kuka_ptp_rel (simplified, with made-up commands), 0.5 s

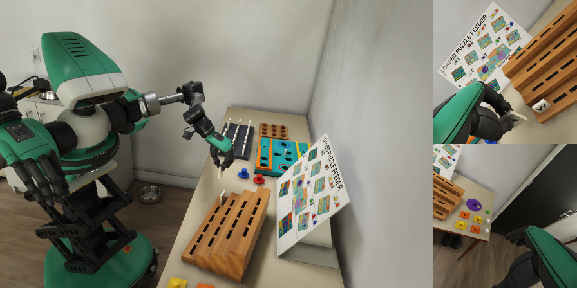R joints 32 115 25 107 113 -85 26, 438 -348 366, 0 0 -100, 100 0 0, 96, tips 15 -12 123, 21 106 124, 4 106 125, -13 107 122, -28 104 102. L joints 124 62 -94 122 63 -86 68, 550 223 150, 5 12 -99, -98 -17 -7, 3, tips 15 -36 124, 24 -54 126, 6 -55 126, -10 -43 56, -22 -42 51. Torso joints 131. Base. Camera 972 -601 755, -42 77 -48, 86 51 7

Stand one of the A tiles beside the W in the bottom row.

R: PTP_REL {A1 -0.20, A2 -0.02, A3 -0.09, A4 0.22, A5 -0.11, A6 0.21, A7 0.14}
L: PTP_REL {A1 -5.15, A2 -17.59, A3 -2.47, A4 -11.18, A5 -4.98, A6 1.46, A7 7.67}
L: GRIP(0.0)
SET_torso({t1 1.3})
